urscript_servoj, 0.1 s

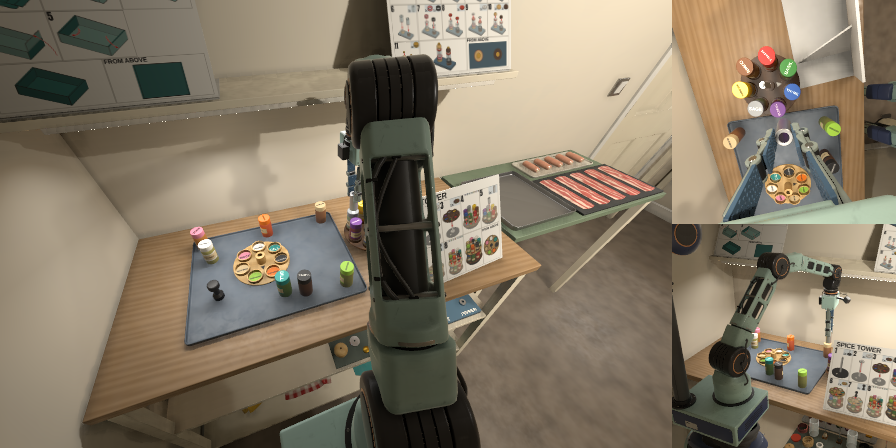R joints 12 37 -8 74 5 70 65, 584 -171 1112, -1 0 -100, -100 -9 1, 27. Torso joints 435. Base. Head -20 43. Camera -2 106 1577, 69 -25 -68, -35 -94 0
servoj([0.2102, 0.6375, -0.1397, 1.2855, 0.0824, 1.2295, 1.1340])
rq_move(205)
set_torso([0.435])
set_base([0.000, 0.000, 0.0000])
set_head([-0.3534, 0.7452])

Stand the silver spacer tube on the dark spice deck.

servoj([0.2806, 0.7117, -0.1472, 1.1255, 0.0910, 1.3108, 1.0688])
rq_move(221)
set_base([0.000, 0.000, 0.0004])
set_head([-0.3524, 0.7454])
